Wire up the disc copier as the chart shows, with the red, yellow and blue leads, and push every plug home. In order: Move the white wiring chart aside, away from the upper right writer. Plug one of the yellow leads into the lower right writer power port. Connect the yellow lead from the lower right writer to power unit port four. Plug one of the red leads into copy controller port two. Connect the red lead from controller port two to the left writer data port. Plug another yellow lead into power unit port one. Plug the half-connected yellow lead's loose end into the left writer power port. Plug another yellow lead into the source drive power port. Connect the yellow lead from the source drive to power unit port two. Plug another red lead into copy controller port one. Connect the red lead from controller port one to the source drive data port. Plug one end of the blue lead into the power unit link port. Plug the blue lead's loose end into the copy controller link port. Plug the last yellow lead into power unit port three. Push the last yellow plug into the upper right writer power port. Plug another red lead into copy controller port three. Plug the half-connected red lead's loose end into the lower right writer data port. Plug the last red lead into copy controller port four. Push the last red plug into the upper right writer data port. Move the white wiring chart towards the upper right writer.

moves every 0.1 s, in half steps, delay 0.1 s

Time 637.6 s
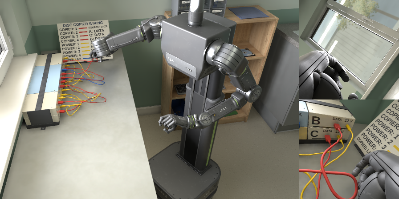C538 R413722639480594472418500557029t513511591i513568591m505537563r492534556l482533550e441660570 L514712469420549467554584493013t514479590i514443592m505464562r492466556l482467550e624694517

R534486543e493468555
R532472541500502497500e493458552
R521452533497510491500e488438534
R508436523496518484500e486418514
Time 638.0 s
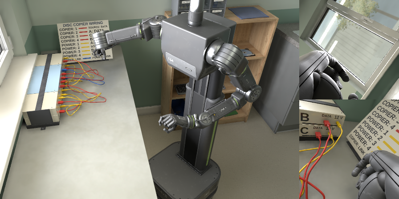C538 R418720647480594472418500558029t513511591i513568591m505537563r492534556l482533550e439654580 L514712470419549467554584493013t514479590i514443592m505464562r492466556l482467550e624694517

R493424516494526480500e487404501
R480416514495530477500e490412484
R469412514495532475500
R460414514495532475500
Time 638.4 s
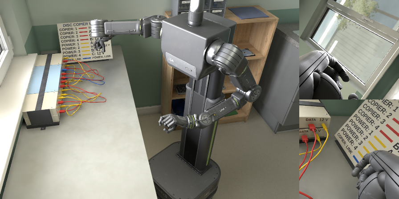C538 R418708650486595471428511569029t513511591i513568591m505537563r492534556l482533550e437638581 L514712470419549467554584493013t514479590i514443592m505464562r492466556l482467550e624694517

R455416511495534475500
R449420508495534475500
R446422508495534475500
R445424507493532476500
